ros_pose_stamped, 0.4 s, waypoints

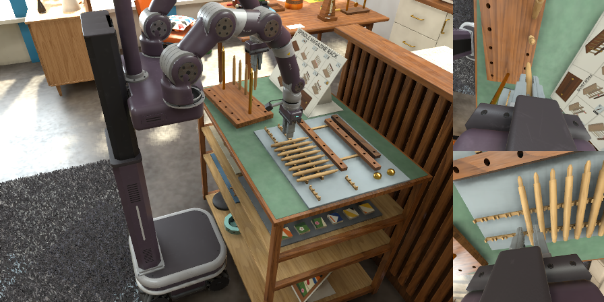R 483 -138 73, 1 1 -100, -1 -100 -1, 22. L 489 204 206, 0 1 -100, 99 12 0, 14. Base. Camera -150 -1159 908, 27 74 -62, 94 -35 -1
right_pose: {position: {x: 0.4826, y: -0.1383, z: 0.0734}, orientation: {x: -1.000, y: 0.005, z: -0.006, w: 0.004}}
right_gripper: {position: 0.0218}
left_pose: {position: {x: 0.4888, y: 0.2039, z: 0.2062}, orientation: {x: -0.662, y: -0.749, z: -0.003, w: 0.001}}
left_gripper: {position: 0.0137}
base: {forward: 0.0000, left: 0.0000, turn_left: 0.000}

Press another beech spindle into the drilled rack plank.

right_pose: {position: {x: 0.4823, y: -0.1381, z: 0.0697}, orientation: {x: -1.000, y: 0.005, z: 0.004, w: 0.002}}
left_pose: {position: {x: 0.4886, y: 0.2040, z: 0.2062}, orientation: {x: -0.662, y: -0.749, z: -0.003, w: 0.001}}
left_gripper: {position: 0.0000}
base: {forward: 0.0000, left: 0.0001, turn_left: 0.000}
